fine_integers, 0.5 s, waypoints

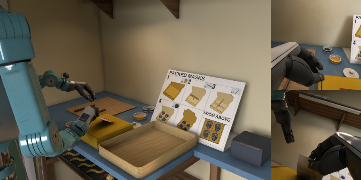R 435 -14 108, 77 46 -44, 50 0 87, 0, tips 15 41 124, 24 53 125, 6 52 124. L 501 103 152, 32 -62 -71, -91 -40 -6, 6, tips 15 -36 125, 24 -57 126, 6 -57 125. Base. Camera -196 -977 571, 65 70 -29, 73 -69 -3
43468,-1352,10828,14316,18969,13672,0,1503,4127,12351,2359,5254,12500,607,5190,12443,50054,10306,15153,21693,-14497,9399,604,1460,-3624,12471,2405,-5736,12571,615,-5720,12508,0,0,0

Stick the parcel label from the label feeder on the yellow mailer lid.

42520,-1286,8889,14344,18945,13605,0,1606,5059,12035,2243,4796,12286,558,4574,12118,49997,10318,15076,21693,-14497,9401,632,1469,-3589,12481,2411,-5755,12577,614,-5740,12518,-11,-63,2
